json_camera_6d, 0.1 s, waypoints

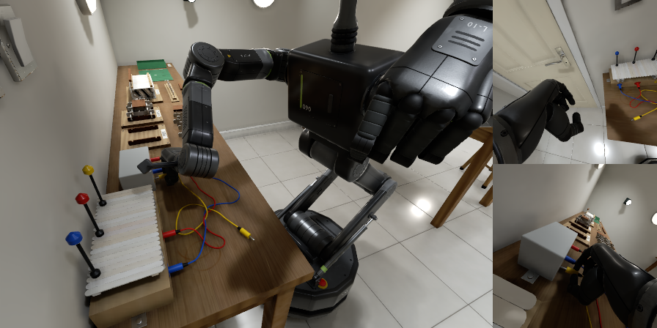R -229 37 690, -37 63 68, -39 -77 50, 0, tips 18 35 106, 19 56 108, 7 44 64, -10 43 57, -22 42 52. L 127 -11 262, -19 71 68, 65 -42 63, 8, tips 17 -30 107, 18 -63 108, 6 -43 74, -10 -40 66, -21 -39 60. Base. Camera 450, 2 -82 -57
{"right": {"position": [-0.229, 0.037, 0.690], "rotation": [-0.840, 0.084, -0.536, -0.394, -0.774, 0.496], "gripper": 0.000, "thumb": [0.018, 0.035, 0.106], "index": [0.019, 0.056, 0.108], "middle": [0.007, 0.044, 0.064], "ring": [-0.010, 0.043, 0.057], "little": [-0.022, 0.042, 0.052]}, "left": {"position": [0.127, -0.011, 0.262], "rotation": [-0.731, -0.563, 0.385, 0.655, -0.420, 0.629], "gripper": 0.008, "thumb": [0.017, -0.030, 0.107], "index": [0.018, -0.063, 0.108], "middle": [0.006, -0.043, 0.074], "ring": [-0.010, -0.040, 0.066], "little": [-0.021, -0.039, 0.060]}, "base": [0.000, 0.000, 0.000]}

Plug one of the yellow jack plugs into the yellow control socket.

{"right": {"position": [-0.217, 0.035, 0.693], "rotation": [-0.841, 0.087, -0.533, -0.396, -0.771, 0.499], "gripper": 0.001, "thumb": [0.019, 0.039, 0.105], "index": [0.019, 0.053, 0.106], "middle": [0.007, 0.045, 0.063], "ring": [-0.010, 0.043, 0.057], "little": [-0.021, 0.041, 0.052]}, "left": {"position": [0.128, -0.011, 0.262], "rotation": [-0.733, -0.563, 0.381, 0.651, -0.421, 0.631], "gripper": 0.009, "thumb": [0.017, -0.029, 0.106], "index": [0.017, -0.064, 0.108], "middle": [0.006, -0.043, 0.073], "ring": [-0.010, -0.040, 0.065], "little": [-0.021, -0.039, 0.060]}, "base": [0.000, 0.000, 0.000]}
